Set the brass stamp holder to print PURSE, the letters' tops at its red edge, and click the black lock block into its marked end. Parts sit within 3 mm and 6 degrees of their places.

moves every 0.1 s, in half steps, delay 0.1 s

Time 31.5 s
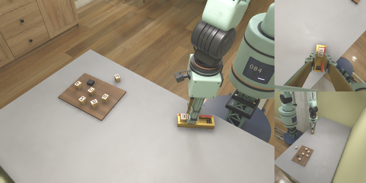C548 R547669373500600500509500600025e580475401

R497504501500500500513
hold
hold
hold
hold
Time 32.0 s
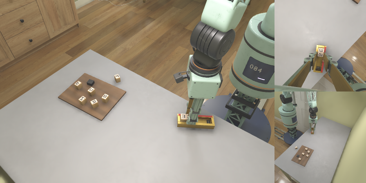C548 R547670373500600500509500600038e579475401

hold
hold
hold
R500482500
R498464499500500500497
R488440503
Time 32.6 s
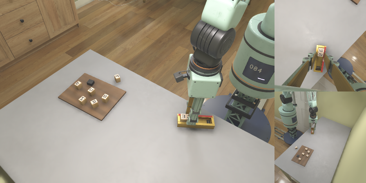C548 R547666373500600500509500600038e581473403

R467430506500504500500
R433446515501514498500
R402474521501524498500
R381496524501530498500
R379500525500534500500
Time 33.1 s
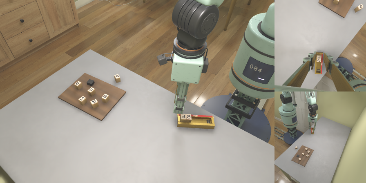C548 R528655377501600500523500597035e577470413

R379502525501538503500
R379502525501540503500
R381500525500542504500
R380502527502544505500
R381502525502544505500
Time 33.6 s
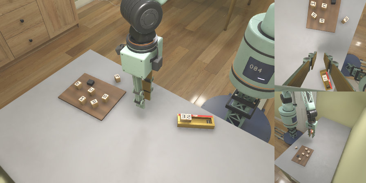C548 R496655383502600500557499582035e561480419

R379504525500542504500
R378502526500538504500
R382502526500536504500
R390504523502530505500
R400506521502524505500
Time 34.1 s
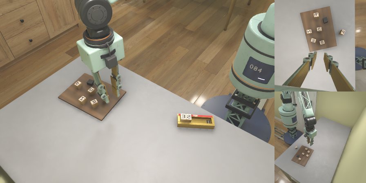C548 R465655390503600500582498558035e545492423

R422516515500516506500
R444528513500510506500
R469532506500506506500
R487526501500502504500
R498514499
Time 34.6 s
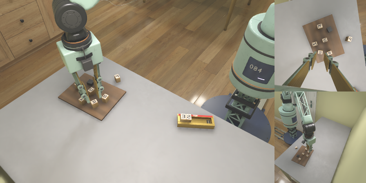C548 R452661392501600500587499550035e537502425

R500506500
hold
hold
hold
R502514501
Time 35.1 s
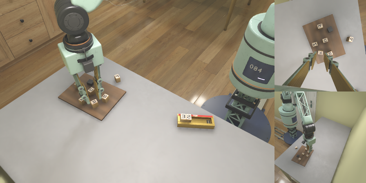C548 R452662392500600500586500550035e537501424

R503526499
R501536498
R500534500499500502500
R500528500
R502520501
